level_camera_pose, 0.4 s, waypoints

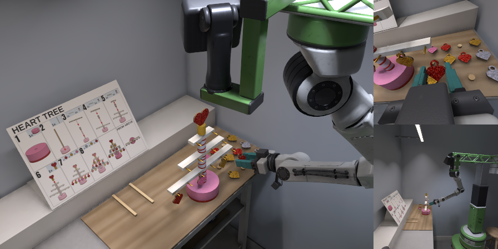R 178 875 984, -73 37 58, 64 5 77, 43. Base. Camera 962, -3 58 81, 100 4 0
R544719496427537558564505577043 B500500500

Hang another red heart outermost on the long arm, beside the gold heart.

R544716493422507562562503578037
